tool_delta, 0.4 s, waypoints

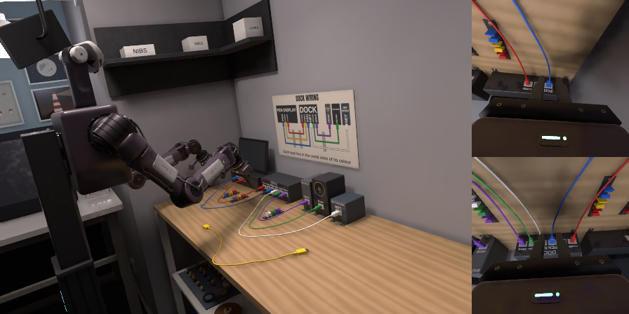R 8 458 1414, 41 88 25, -52 0 85, 23. L -171 459 1702, 44 85 27, -53 0 85, 23. Base. Camera 554, -3 22 98, 99 15 0

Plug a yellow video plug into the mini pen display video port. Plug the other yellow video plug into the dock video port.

R501498498500500500500 L500498497500500500500 B451420549
